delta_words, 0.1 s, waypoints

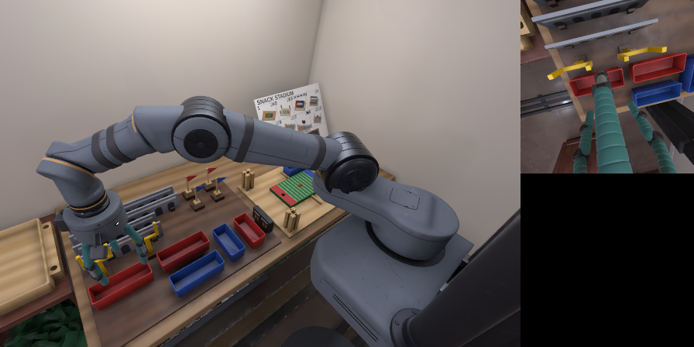R -302 586 351, 2 100 0, 38 -1 93, 89. Base. Camera 719, 4 63 78, 100 -6 0

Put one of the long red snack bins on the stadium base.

R away 1 tipleft 1 B500500500
